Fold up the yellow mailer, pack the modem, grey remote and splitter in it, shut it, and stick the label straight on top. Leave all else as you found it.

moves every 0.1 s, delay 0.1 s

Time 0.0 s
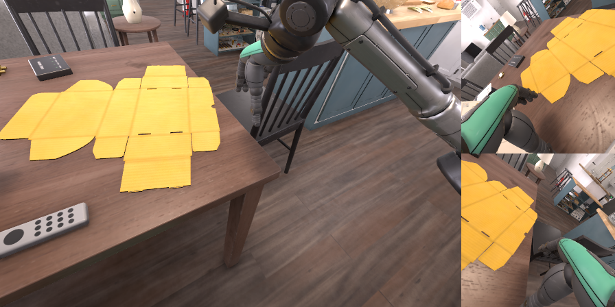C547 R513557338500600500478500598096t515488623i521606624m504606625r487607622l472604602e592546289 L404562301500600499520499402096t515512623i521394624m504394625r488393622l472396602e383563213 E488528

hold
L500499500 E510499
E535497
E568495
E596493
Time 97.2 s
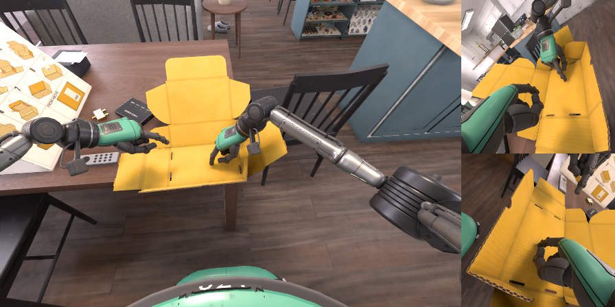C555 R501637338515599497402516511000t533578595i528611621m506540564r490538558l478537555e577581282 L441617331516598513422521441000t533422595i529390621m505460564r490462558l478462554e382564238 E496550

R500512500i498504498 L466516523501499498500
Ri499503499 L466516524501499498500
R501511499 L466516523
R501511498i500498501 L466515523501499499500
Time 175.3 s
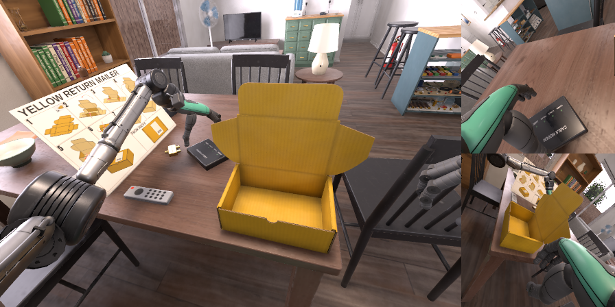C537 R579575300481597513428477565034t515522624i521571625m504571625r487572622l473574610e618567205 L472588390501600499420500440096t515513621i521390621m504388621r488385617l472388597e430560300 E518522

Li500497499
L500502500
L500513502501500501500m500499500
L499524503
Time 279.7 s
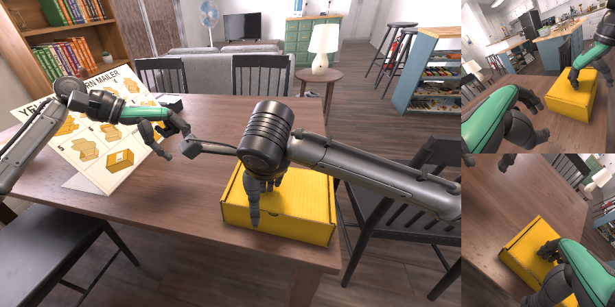C537 R506585318497599486514515598080t515499624i521595626m504594625r487595622l473594607e580554266 L464569346537591482417524449033t515477625i524429625m506429625r490460566l479461559e393565275 E518522

Ri501500500
R500504500
hold
R500503499498500500500
Rm500504501
hold
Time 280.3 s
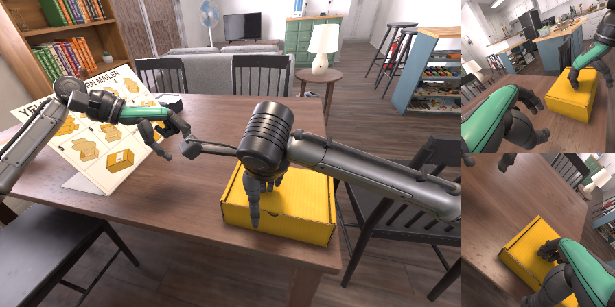C537 R506585318498599486514514598080t515499624i521595625m504594625r487595622l473594607e580554266 L464569346537591482417524449033t515477625i524429625m506429625r490460566l479461559e393565275 E518522

hold
R502490501e503485502
R507476502499499501500e507476502
R518470505501496503500m500499500e518483495
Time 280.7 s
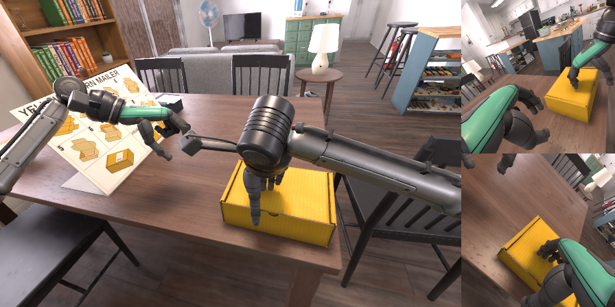C537 R506583317498599485514515598081t515499624i521595625m504596626r487595622l473594607e581552266 L464569345537591482417524449033t515477625i524429625m506429625r490460566l479461559e393565275 E518522

R529475506504493506500m500498499e529495485
R540482509506490508500m500497499e539505475
R547488510507487509500e541514467 L499499499
R550492510507486510500 L490496493501498502500
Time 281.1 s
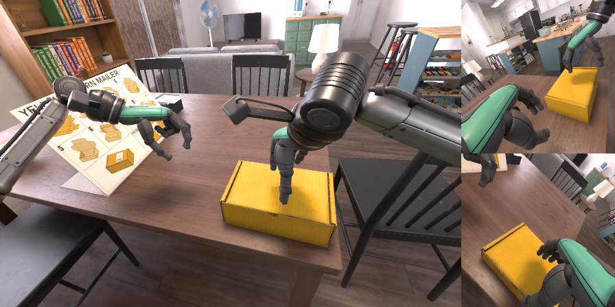C537 R518573321491599490503510599081t515499624i521595625m504595625r487595622l473594607e593548260 L464569346537591482417524449033t515477625i524429625m506429625r490460566l479461559e393564275 E518522

R550492511507487510500 L480490487502496503500
R549491510507487510500 L476487483502495503500e476481476
R549491510508487510500 L476487482502495504500e479484475
R550492510508487510500 L477487483502495504500
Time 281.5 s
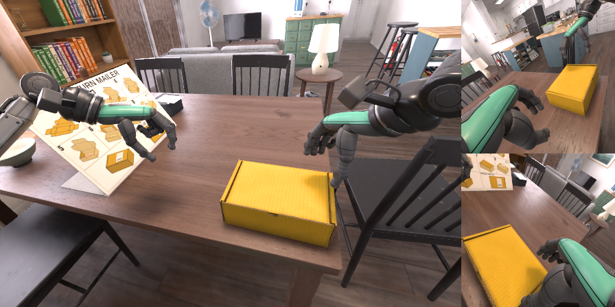C537 R541568327476597498479497598080t515499624i521595625m504594625r487595622l473594607e608554244 L455565340535593486420522445033t515477625i524429625m506429625r490460566l479461559e386560268 E518522

R552493509508487509500 L477488484501495504500
R552493506508488508500 L476488484501495503500
R552492503508490507500 L475488484501495504500
R551492499508491506500 L476488484501495504500
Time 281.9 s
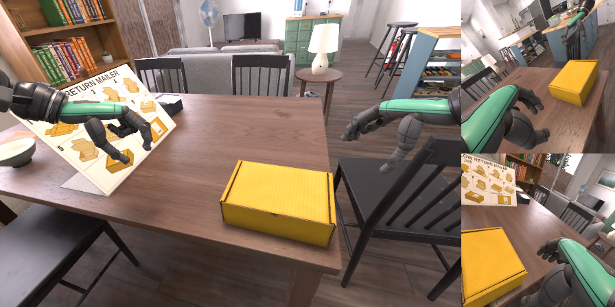C537 R563565330462593504463481591080t515499624i521595625m504594625r487595622l473594607e614556233 L445559333531595492423520439033t515477625i524429625m506429625r490460566l479461559e382561260 E518522

R551493495508493505500t500503500i500496500m500497500r500498500l500497501 L478489484501496504500
R550493492508495504500t500508500i500493500m500495500r500492500l500495502 L486493490
R549493489508496502500t500505500m500495500r500491500l499495502
R549493486508498501500t500505500i500494500m500495500r500496500l499497500e508496481 L499500500500500500500
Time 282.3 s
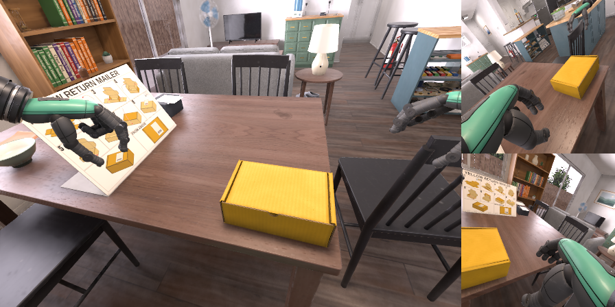C537 R585561328455589511457467584071t515504624i521589625m504591625r487590622l473589609e617558227 L438556328527596495425517436033t515477625i524429625m506429625r490460566l479461559e382565256 E518522

R548494482508501500500t500505500m500495500r500497500
R546493478508503499500t500505500i500496500m500499500
R544494475507504498500t501518499i500490500m500496500
R543494473507505496500t500503500i500498500m500499500
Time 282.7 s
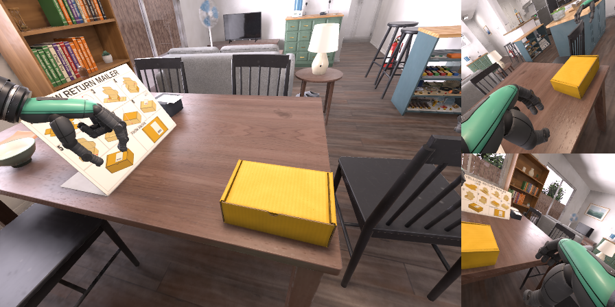C537 R604559322455587522458458581062t515509624i521585625m504586625r487586622l472587609e620556217 L438555328527596495425517436033t515477625i524429625m506429625r490460566l479461559e383565256 E518522

R542495471507507496500t500497500i500502500m500498500
R541495468507509496500e506484456
R539495467507509495500e504475452
R533495471506508495500e502466457
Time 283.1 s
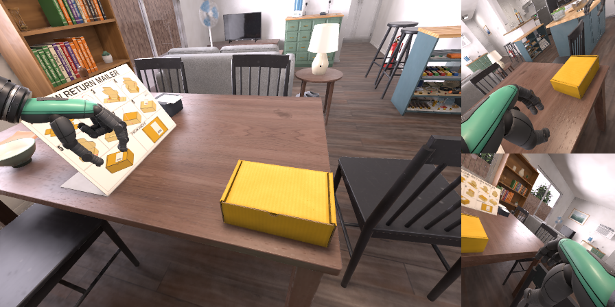C537 R625556308464585538466450580058t515511624i521584625m504584625r488585622l472587609e623552200 L438556328527596495425517436033t515477625i524429625m506429625r490460566l479461559e383566256 E518522

R527496476505506496500e500450464
R524496479504505497500e495438472 Le500500500
R525496479504506497500e493455479
R527496478505507497500e493482481
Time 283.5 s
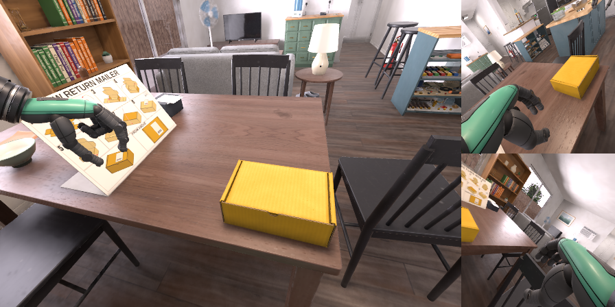C537 R638555298474584547470446579059t515510624i521584625m504584625r487585622l472587609e623531185 L438556328527596495425517436033t515477625i524429625m506429625r490460566l479461559e383566256 E518522

R526497478505507497500e495501482
R527499477504507497500e495507482
R528497475505507497500e496508484
R530498473505507497500e495510484
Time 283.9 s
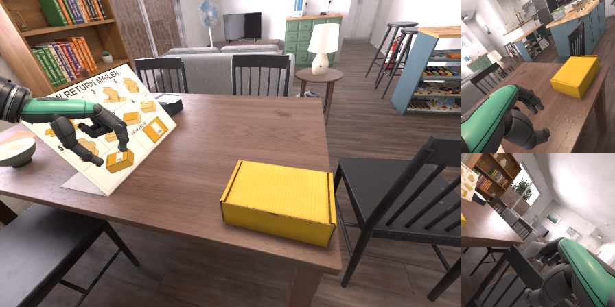C537 R650553289483581556476441577059t515510624i521584625m504584625r488585622l472587609e620528176 L438556328527596495425517436033t515477625i524429625m506429625r490460566l479461559e383565256 E518522

R534497471506508496500e494513483
R538497468507509495500e494514484
R539496467507510495500e494513486
R539496467506510495500e495513489
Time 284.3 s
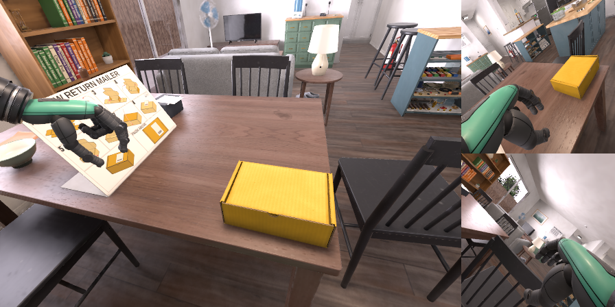C537 R666552277496575566482435574059t515510624i521584625m504584625r488585622l472587609e618533169 L438556329527596495425517436033t515477625i524429625m506429625r490460566l479461559e383566256 E518522

R538496468507510495500e497514492
R533496472506508496500e497511495
R519499484503505498500
hold
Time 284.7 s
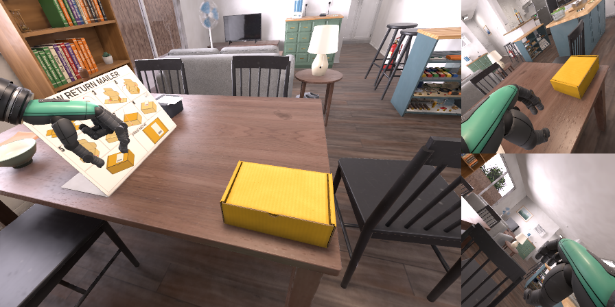C537 R682550264510569572487429570059t515510624i521584625m504584625r487585622l472587609e616539166 L438556329527596495425517436033t515477625i524429625m506429625r490460566l479461559e383566256 E518522

R500499501
hold
hold
hold
L500499499
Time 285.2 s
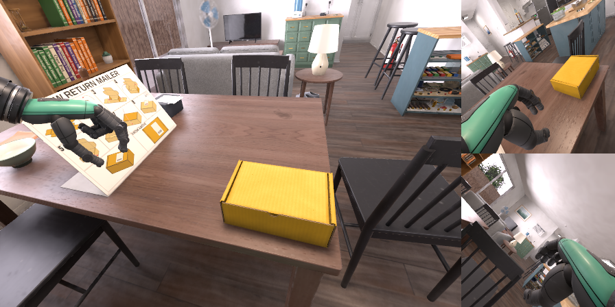C537 R682550264510569572487429570059t515510624i521584625m504584625r487585622l472587609e616539165 L438556328527596495425517436033t515477625i524429625m506429625r490460566l479461559e383566256 E518522

L500498498
L500498498
hold
hold
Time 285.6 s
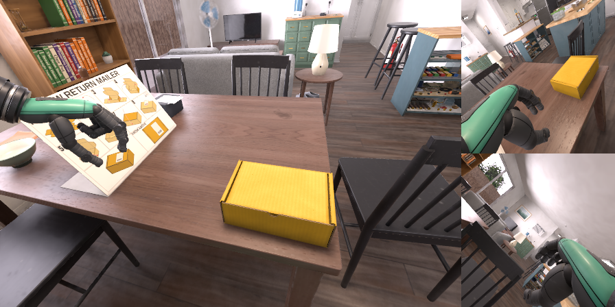C537 R682550264510569572487429570059t515510624i521584625m504584625r487585622l472587609e616539165 L438555328527596495425517436033t515477625i524429625m506429625r490460566l479461559e383566256 E518522

hold
R500499500
R500497501500499499500
R499495503500499498500
R498493505499499498500
R497491507498498497500e502493504
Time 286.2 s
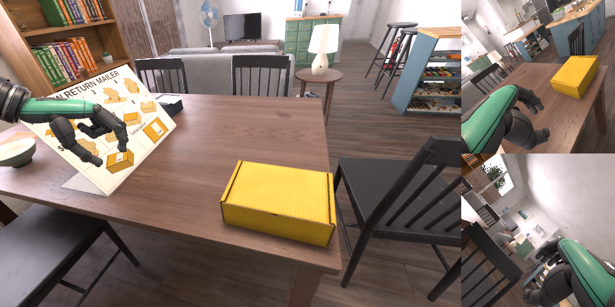C537 R682548265511569572485430570059t515510624i521584625m504584625r487585622l472587609e616539166 L438555328527596495425517436033t515477625i524429625m506429625r490460566l479461559e383566256 E518522

R496489509498498497500e504491506
R494488512499498496500e504491506
R493488515499497496500e504492508
R492486517498496496500e504492510
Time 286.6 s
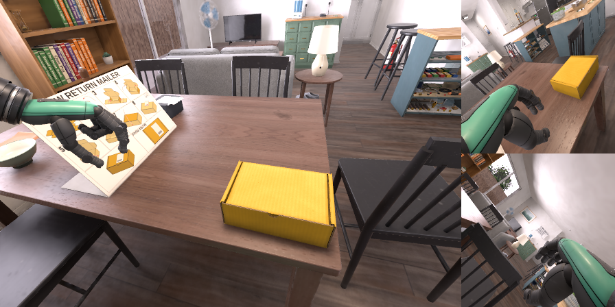C537 R680544270512570570479432571059t515510624i521584625m504584625r487585622l472587609e617536168 L438556328527596495425517436033t515477625i524429625m506429625r490460566l479461559e383566256 E518522

R490486519498495496500e504493511
R488487521498495495500e505493512
R486487523499495496500e505492513
R484490525499495497500e505495514
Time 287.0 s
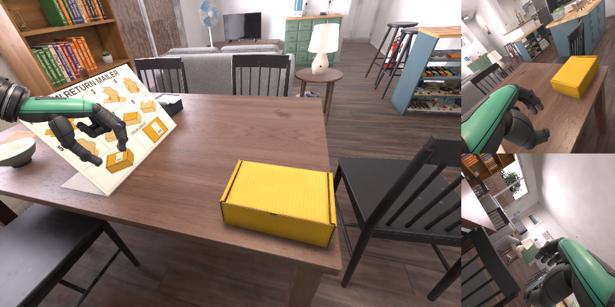C537 R675538278512571569470436571059t515510624i521584625m504584625r487585622l472587609e619532172 L438555328527596495425517436033t515477625i524429625m506429625r490460566l479461559e383566256 E518522

R483493526499494497500e505498515
R483494526499494497500e505500516 L500499500
R483496525500494499500e504501517
R482499524501494500500e504505515
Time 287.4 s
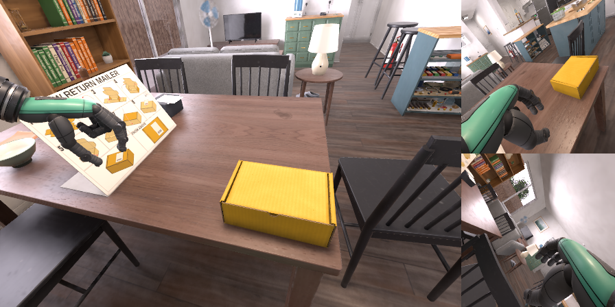C537 R669535288509572569462439569059t515510624i521584625m504584625r487585622l472587609e621531179 L438555328527596495425517436033t515477625i524429625m506429625r490460566l479461559e383566256 E518522

R483502522501495500500e504508514
R485504519501496501500
R488505516501496502500
R491506512502497503500e501508509
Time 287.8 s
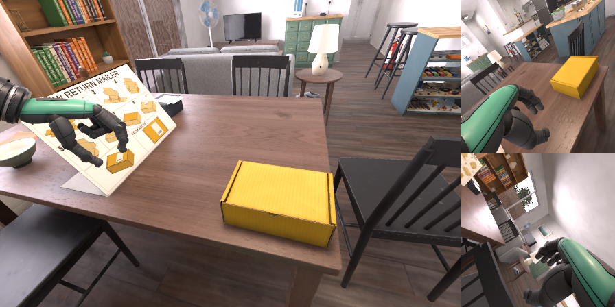C537 R661537299502571570457438565059t515510624i521584625m504584625r487585622l472587609e623534185 L438555328527596495425517436033t515477625i524429625m506429625r490460566l479461559e383566256 E518522

R494509508502498503500e500506505
R498511503502500504500e499502500
R502511499502501504500e499498496
R505512494501502504500e499495493
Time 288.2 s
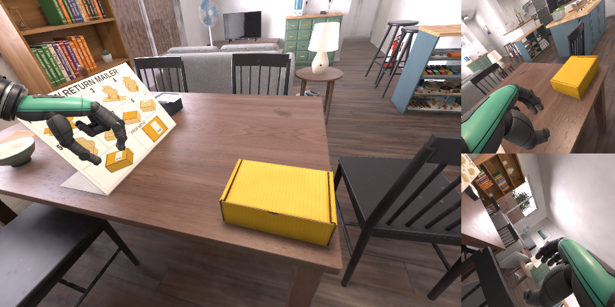C537 R658540301497569572459433563059t515510624i521584625m504584625r487585622l472587609e624535187 L438554327527596495425517436033t515477625i524429625m506429625r490460566l479461559e382565256 E518522

R509512490501503504500e499494494
R512513487501504504500e497551502
R515512484501505504500e498521490
R518515479502507505500e497524486
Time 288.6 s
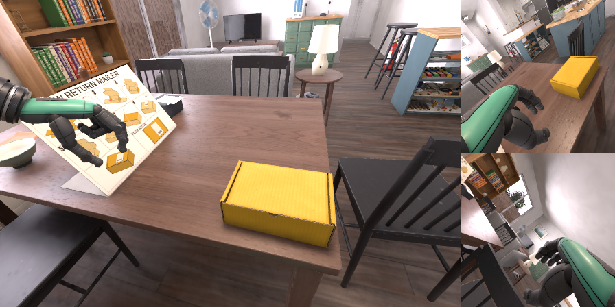C537 R662544298497568573464431563059t515510624i521584625m504584625r487585622l472587609e623535185 L438555328527596495425517436033t515477625i524429625m506429625r490460566l479461559e383566256 E518522

R522523472501508506500e495524482
R525528468502510507500e491573494 Le500500499
R526530466501510507500e492546484
R523531468501509508500e492532483
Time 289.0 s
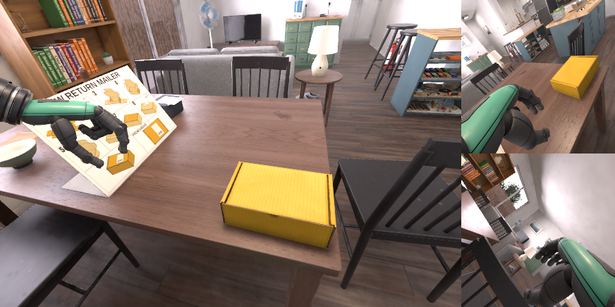C537 R668545291503568573468431566059t515510624i521584625m504584625r487585622l472587609e622538180 L438556328527596495425517436033t515477625i524429625m506429625r490460566l479461559e383566256 E518522

R519526472501508507500e490559498
R515510477500506502500e491545500
R512502480500506500500e494528500
R510500483500505500500e495508494
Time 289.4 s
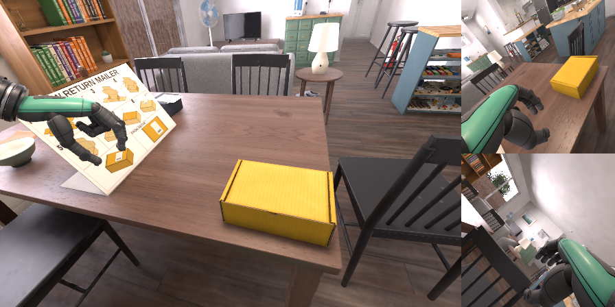C537 R677553277507568573482429568059t515510624i521584625m504584625r487585622l472587609e618553176 L438554328527596495425517436033t515477625i524429625m506429625r490460566l479461559e382565256 E518522

R508500485499503500500e497499493
R506500489499502500500e498499495
R504500493500502500500
hold
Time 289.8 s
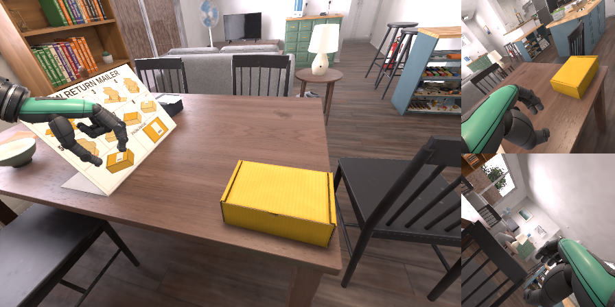C537 R681553272510569572485430570059t515510624i521584625m504584625r487585622l472587609e617556173 L438555328527596495425517436033t515477625i524429625m506429625r490460566l479461559e383566256 E518522

R500499499
hold
hold
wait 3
R500501498
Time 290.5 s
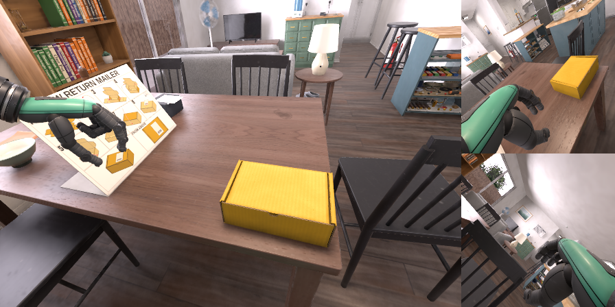C537 R681553271511569572486429569059t515510624i521584625m504584625r487585622l472587609e617556173 L438555328527596495425517436033t515477625i524429625m506429625r490460566l479461559e383566256 E518522

R501503497
hold
R500501499
hold
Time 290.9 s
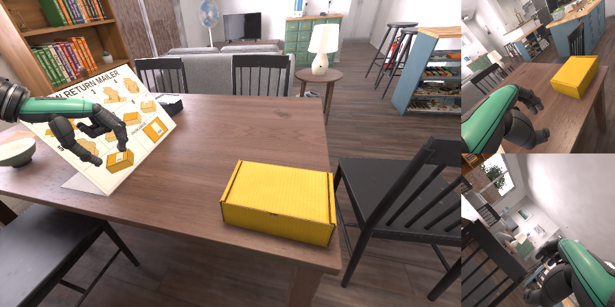C537 R681554271511569572486429569059t515510624i521584625m504584625r487585622l472587609e616556173 L438555328527596495425517436033t515477625i524429625m506429625r490460566l479461559e383566256 E518522

hold
R500499500
hold
R501498499
R501497498499500499500
R502495497499501498500
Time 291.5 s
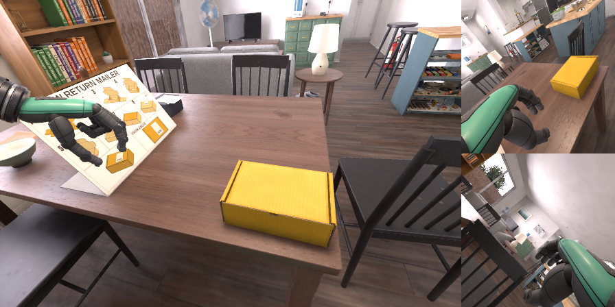C537 R682554270511569572485430569059t515510624i521584625m504584625r487585622l472587609e616556173 L438555328527596495425517436033t515477625i524429625m506429625r490460566l479461559e383566256 E518522

R503493496499501498500e500493496
R504491495499501498500e501490496
R504489495498501497500e501490497
R504487495498502496500e502489497
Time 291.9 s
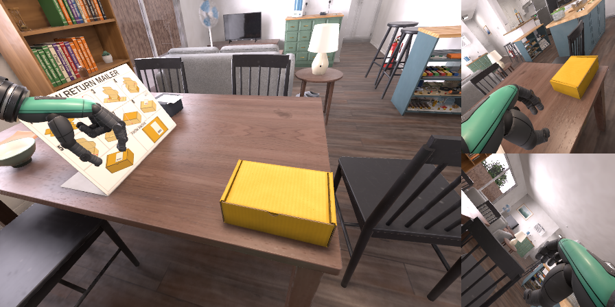C537 R683550268514570570484431571059t515510624i521584625m504584625r487585622l472587609e617553171 L438555328527596495425517436033t515477625i524429625m506429625r490460566l479461559e383565256 E518522

R504486496498502495500e502488497
R503484498498501495500e502487498
R502482500498500495500e502485499
R501481502498500495500e503483500
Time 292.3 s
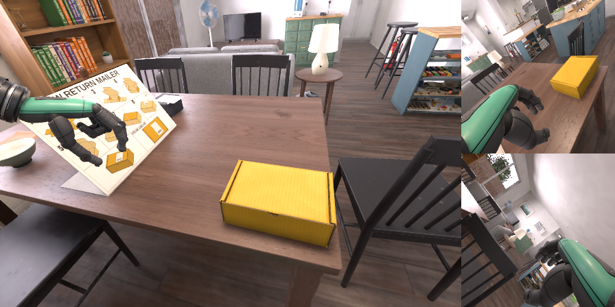C537 R685544267520570568481435573059t515510624i521584625m504584625r487585622l472587609e617548170 L438555328527596495425517436033t515477625i524429625m506429625r490460566l479461559e383565256 E518522

R500480505498500495500e503483501
R498481509498499494500e504484503
R495481513498498494500e505486506
R493482516498497495500e504486508 Le500500500
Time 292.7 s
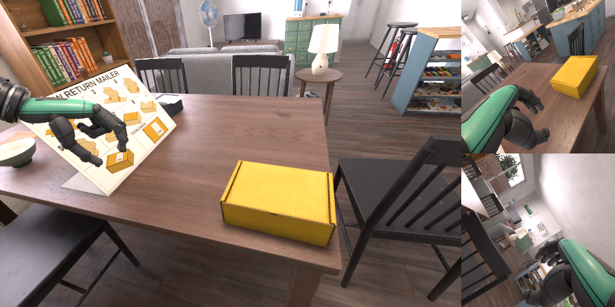C537 R685537270525571566476438575059t515510624i521584625m504584625r487585622l472587609e619541171 L438555328527596495425517436033t515477625i524429625m506429625r490460566l479461559e383566256 E518522

R491484519498497495500e503486511
R489487522498496496500e503488512
R487489525499495497500e504489513 Le499499499
R486493526499495497500e504493514
